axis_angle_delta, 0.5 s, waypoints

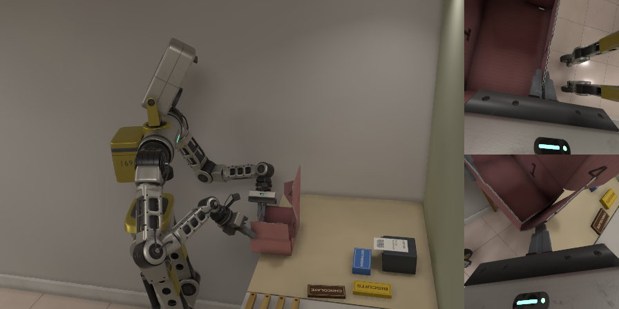R 373 -165 901, 69 17 -70, 62 -64 46, 0. L 408 34 841, -13 -52 -84, -97 23 0, 2. Base. Camera 408 -1735 1897, -5 92 -39, 100 3 -6

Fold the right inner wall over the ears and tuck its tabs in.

right position: 2.0 1.6 1.6; rotation: 0.40 0.62 -0.67 33.2; gripper: 1.3
left position: 0.0 0.0 0.0; rotation: 0.68 0.26 -0.69 0.4; gripper: 0.0
base: 0.0 0.0 0.0
